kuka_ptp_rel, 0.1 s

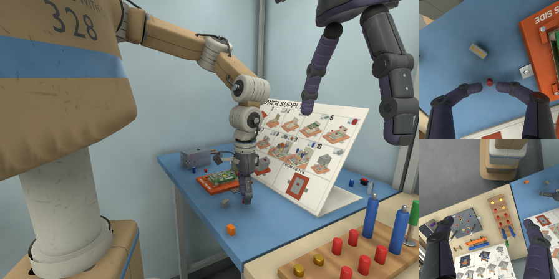R joints 124 7 -116 93 -67 33 85, 393 -115 309, 0 0 -100, 0 100 0, 126, tips 0 -74 146, 0 74 147. L joints 76 22 -115 88 -60 -12 64, 360 210 12, 0 0 -100, 2 100 0, 21, tips 0 19 130, 0 -19 130. Torso joints 636. Base. Camera 238 -349 350, 5 96 -27, 100 -6 -3

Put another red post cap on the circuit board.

L: PTP_REL {A1 -0.44, A2 -0.17, A3 -0.12, A4 -0.63, A5 0.36, A6 0.00, A7 -0.41}
L: GRIP(11.5)
L: SET_thumb({thumb_x 0.0, thumb_y -3.0, thumb_z 0.0})
L: SET_index({index_x 0.0, index_y 2.6, index_z 0.0})
